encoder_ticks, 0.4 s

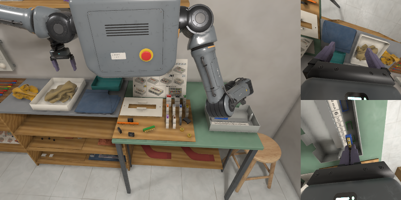R joints -32 14 46 97 -79 -57 -43, 134 -506 110, 0 1 -100, -99 15 0, 7. L joints -12 103 -5 128 -68 -1 129, 310 435 378, 0 0 -100, 0 100 0, 94. Torso joints 742. Base. Camera -668 -65 926, 77 0 -64, -2 -100 -3
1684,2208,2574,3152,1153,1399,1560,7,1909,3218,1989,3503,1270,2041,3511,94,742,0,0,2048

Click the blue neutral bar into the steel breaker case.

1655,2409,2548,2935,1237,1578,1463,0,1909,3219,1990,3503,1269,2042,3512,94,742,0,0,2048
